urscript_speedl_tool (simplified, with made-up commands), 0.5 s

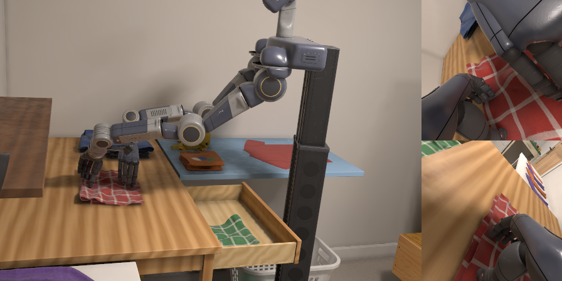R -249 652 1680, -10 99 -3, 26 0 -97, 60, tips 15 9 125, 21 84 125, 4 84 125, -13 84 121, -28 87 109. L -389 652 1641, -22 97 -6, 28 0 -96, 60, tips 15 -9 125, 21 -84 125, 4 -84 125, -12 -84 122, -28 -87 109. Base. Camera 1493, 2 27 96, 100 -9 0

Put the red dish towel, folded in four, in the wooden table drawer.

right: speedl(in_tool([0.003, 0.000, 0.017, 0.00, 0.00, 0.00]), a=5)
right: rq_move(95)
right: set_thumb([0.000, 0.000, 0.000])
right: set_index([-0.002, 0.002, 0.000])
right: set_middle([0.000, 0.000, 0.000])
right: set_ring([0.000, 0.000, 0.000])
right: set_little([0.000, 0.000, 0.000])
left: speedl(in_tool([0.005, 0.000, 0.015, 0.00, 0.00, 0.00]), a=5)
left: rq_move(95)
left: set_thumb([0.000, 0.000, 0.000])
left: set_index([0.000, 0.000, 0.000])
left: set_middle([0.000, 0.000, 0.000])
left: set_ring([0.000, 0.000, 0.000])
left: set_little([0.000, 0.000, 0.000])
set_base([0.000, 0.000, 0.000])
